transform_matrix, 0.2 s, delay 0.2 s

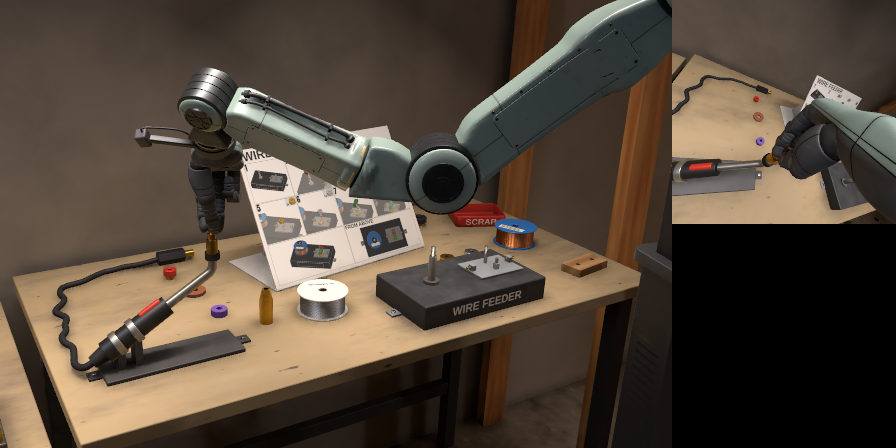R 392 594 235, 0 -1 -100, 98 -20 0, 0, tips 13 50 146, 30 56 147, 8 63 149, -14 51 67. Base. Camera -800 703 675, 90 -25 -35, -25 -97 2
matrix: 0.202 0.979 -0.001 0.392 0.979 -0.202 -0.006 0.594 -0.006 0.000 -1.000 0.235; gripper: 0.000; thumb: 0.013 0.050 0.146; index: 0.030 0.056 0.147; middle: 0.008 0.063 0.149; ring: -0.014 0.051 0.067
base: 0.000 0.000 0.000

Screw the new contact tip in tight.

matrix: 0.204 0.979 0.000 0.392 0.979 -0.204 -0.005 0.595 -0.005 0.001 -1.000 0.235; thumb: 0.022 0.071 0.137; index: 0.028 0.050 0.144; middle: 0.007 0.052 0.144; ring: -0.013 0.051 0.067
